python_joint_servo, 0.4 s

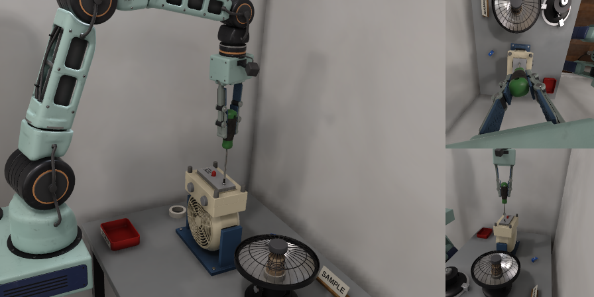R joints -12 13 -5 89 0 78 77, 490 58 388, 1 -2 -100, -94 -34 0, 30. Torso joints 349. Base. Camera -111 -945 841, 47 79 -40, 87 -48 7
arm.servo_j([-0.210, 0.229, -0.090, 1.551, 0.002, 1.360, 1.342])
arm.gripper.move(0.030)
torso.move(0.349)
base.move(0.000, 0.000, 0.000)

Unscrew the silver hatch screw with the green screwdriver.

arm.servo_j([-0.120, 0.215, 0.014, 1.578, -0.013, 1.330, 0.418])
arm.gripper.move(0.021)
